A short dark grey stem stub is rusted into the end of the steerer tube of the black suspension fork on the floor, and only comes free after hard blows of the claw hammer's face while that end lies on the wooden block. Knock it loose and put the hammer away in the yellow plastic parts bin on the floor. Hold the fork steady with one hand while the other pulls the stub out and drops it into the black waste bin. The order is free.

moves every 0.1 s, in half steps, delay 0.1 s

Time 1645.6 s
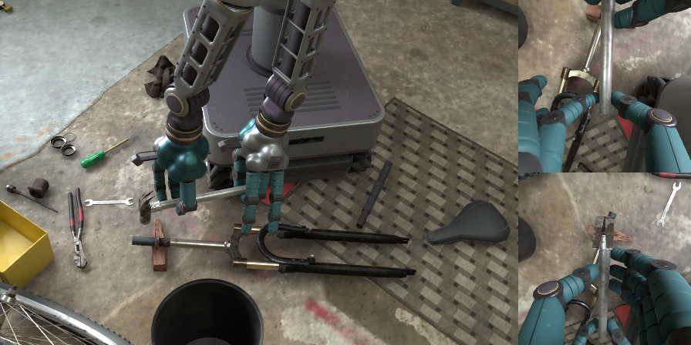C550 R470796472492599492463505593016t500476731i537521734m500520734r463518734e509604480 L511802490476597490464500593017t500525731i537376732m500480734r463365729e547608506

Lt500503500i500476487r500485490
Lt500502501i500475485m500497501r500481486
Lt500502501i500477484r500484488
L499494502i500484488r500492494
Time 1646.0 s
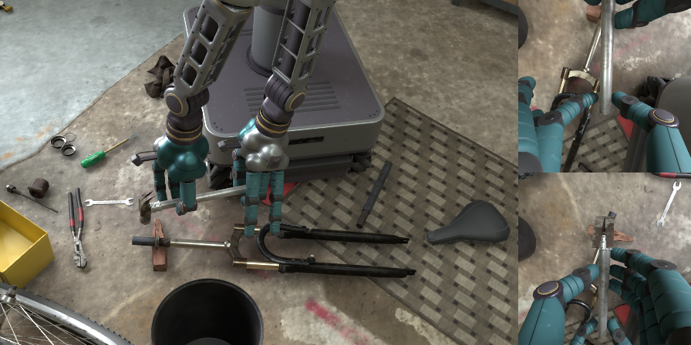C550 R470796472492599492463505593016t500476731i537521734m500520734r463518734e509604480 L511802490476597490464500593025t500528731i537354721m500474734r463352720e547608506

L499492502t500499500i500489490m500501500r500490491
Lt500495500m500505500
Li500497497
Lt500495500m500505500
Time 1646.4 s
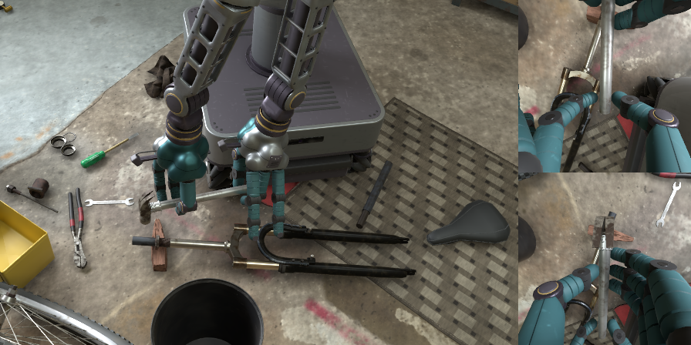C550 R470796472492599492463505593016t500476731i537521734m500520734r463518734e509603480 L511802490476597490464500593025t500528732i537338708m500475735r463339709e547607506

Lt500495500m500505500
Lt500495500m500505500
L500496500t500495500m500505500
Lt500499499m500502499
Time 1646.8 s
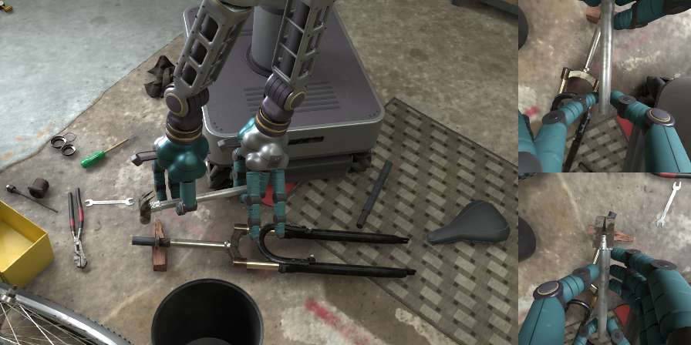C550 R470796472492599492463505593016t500476731i537522735m500520734r463518734e509603480 L511802490476597490464500593014t500523732i537336706m500480735r463336707e547607506

Lt500493497i500505505m500511495r500505504
Ri500488496m500491497r500492497 Lt500489495i500510508m500517492r500510508
Lt500492497i500510508m500510496r500510508
Li500510508m500505498r500510508
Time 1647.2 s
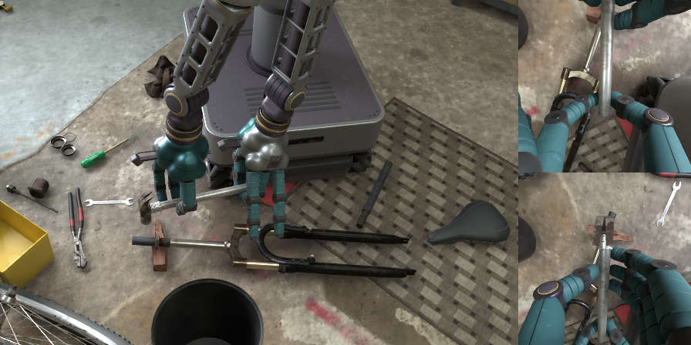C550 R470796472492599492463505593016t500476731i537522735m500520734r463518734e509603480 L511802490476597490464500593000t500517730i537339710m500490731r463340710e547607506

Lt500495498i500510507m500506498r500510507
Rt500516494i500494498m500485494r500495499 Lt500502502i500490492m500495504r500490492
Rt500512496m500481493r500496499 Lt500500502m500497504
Rt500508497i500498500m500495499r500489496
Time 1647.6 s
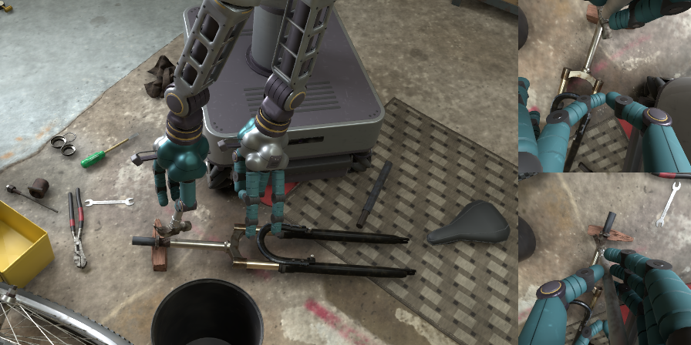C550 R470797473492599492463504593001t500487727i537511731m500517733r463514733e509603480 L511802490476597490464500593000t500516730i537350718m500491731r463349717e547607506

R502492501t500507498m500496500 Lt500497501m500503501
Rt500508497i500498500m500496499r500489496 Lt500496500
R500490500t500508497i500498500m500494499 Lt500499500m500501500r500499499
Rt500509496i500498500m500494498r500489496 Lt500495498i500503502m500508497r500503502
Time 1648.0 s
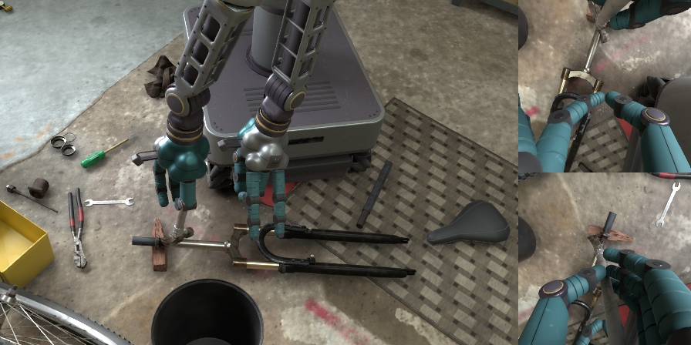C550 R470796472491599492463504593000t500489728i537509731m500513733r463514734e510603480 L511802490476597490464500593000t500515732i537336707m500489735r463337707e547607506

Ri500498500r500488496 Lt500491496i500508507m500515493r500510508
Rm500494498 Lt500488495i500510508m500519492r500510508
Rt500510496r500488495 Li500510508r500510508
Ri500499500r500488495 Lt500492496i500506504m500514493r500505504
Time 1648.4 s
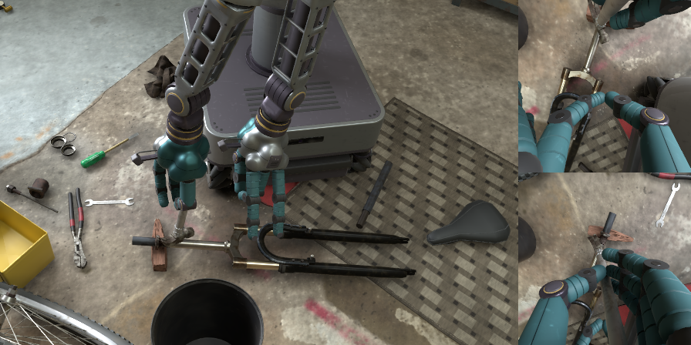C550 R470796472491599492463504593000t500489728i537507731m500513733r463514735e510603480 L511802490476597490464500593000t500514731i537343713m500491734r463344713e547607506

Rm500493498 Lt500502498i500498498m500501497r500498498
Lt500513500i500490492m500486500r500490492
Ri500499500r500487495 Lt500517500i500488490m500480501r500488490
Lt500515501i500491493
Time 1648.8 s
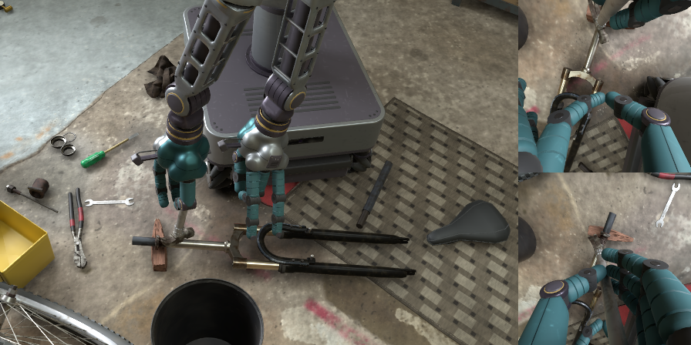C550 R470796472491599492463504593000t500489728i537506731m500513733r463514735e510603480 L511802490476597490464500593000t500516730i537345714m500489733r463345714e547607506

Lm500490501
Lm500497500
hold
Lt500500501
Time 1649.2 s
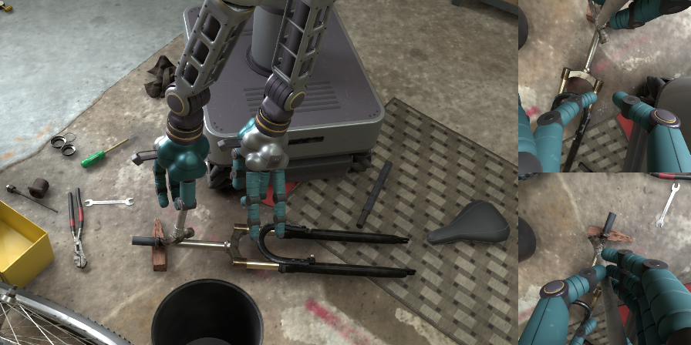C550 R470796472491599492463504593000t500489728i537505731m500513733r463514735e510603480 L511802490476597490464500593031t500531731i537336706m500472735r463336707e547607506

Lt500499500m500501500
Ri500499500r500486494 L502498501t500496500m500505500
Lt500495500
Lm500505500
Lt500496500m500505500
Lt500495500m500505500
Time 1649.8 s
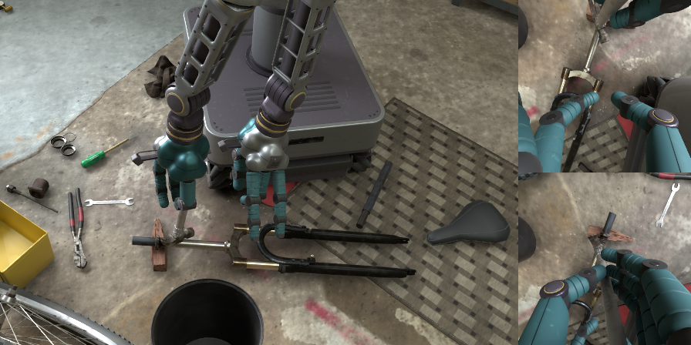C550 R470796472491599492463504593000t500489728i537505731m500513733r463513735e510603480 L511802490476597490464500593023t500527732i537336707m500476735r463336707e547608506

Lm500505500
Lt500495500m500505500
Lt500495500m500505500
Lm500505500
